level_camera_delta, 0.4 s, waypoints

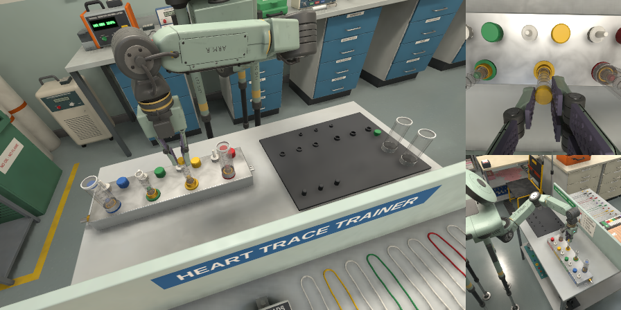R -173 357 359, 0 100 0, 96 0 28, 18. Base. Camera 521, -8 71 70, 99 11 0

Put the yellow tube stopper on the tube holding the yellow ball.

R501500500500500500511 B500500500
